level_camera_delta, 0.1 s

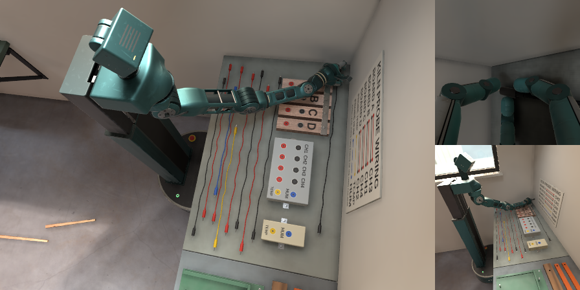R 387 1227 768, 62 64 46, -52 77 -37, 21, tips 0 -20 152, 16 9 152, -16 9 152. Base. Camera 1247, -13 93 34, 99 14 0

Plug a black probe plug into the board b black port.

R500504500500500500479t500512500i485491493m515491493
